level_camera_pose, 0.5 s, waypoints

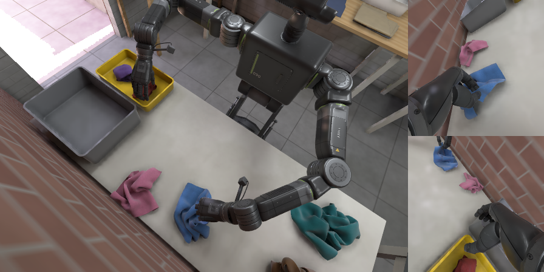R -189 710 546, 0 100 0, -23 0 -97, 75, tips 15 1 125, 21 91 126, 4 91 125, -12 92 122, -27 91 108. L 70 807 74, -1 100 0, 98 1 -21, 1, tips 16 -43 122, 17 -61 126, 4 -58 125, -13 -52 122, -27 -53 109. Base. Camera 892, 6 90 42, 100 -7 0
R453677387500600500477500403075t500500500i500500500m500500500r500500500l500500500 L518702268499600500598501479001t500500500i500500500m500500500r500500500l500500500 B500500500

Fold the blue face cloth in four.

Rr500501499l499502499 L518700269499600500598501479000t503474487i503523491m500510495r500501500
